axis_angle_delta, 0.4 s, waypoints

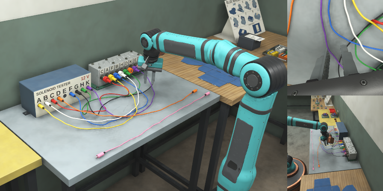R 562 -215 100, 7 -15 -99, 91 41 1, 22. Camera -126 1131 865, 41 -77 -49, -86 -50 6

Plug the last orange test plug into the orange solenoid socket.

position: -9.9 -12.6 -1.8; rotation: -0.01 0.02 -1.00 19.4
